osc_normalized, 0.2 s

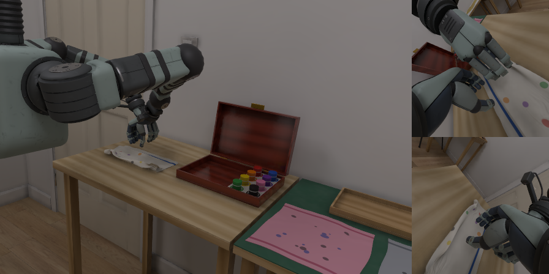R 480 61 79, 1 0 -100, -2 100 0, 36, tips 13 15 105, 17 63 105, 3 64 106, -10 64 102. L 549 95 74, 0 -1 -100, -12 99 -1, 36, tips 13 -15 104, 18 -64 105, 3 -64 105, -10 -64 102. Base. Camera -276 -797 470, 77 56 -30, 61 -79 8

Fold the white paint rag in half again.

[-0.027, 0.078, -0.177, 0.001, 0.000, 0.060, 0.11, 0.000, 0.000, 0.000, 0.000, 0.000, 0.000, 0.000, 0.000, 0.000, 0.000, 0.000, 0.000, 0.016, -0.082, -0.158, 0.007, 0.000, -0.065, 0.10, 0.000, 0.000, 0.000, 0.000, 0.000, 0.000, 0.000, 0.000, 0.000, 0.000, 0.000, 0.000, 0.000, 0.000, 0.000]
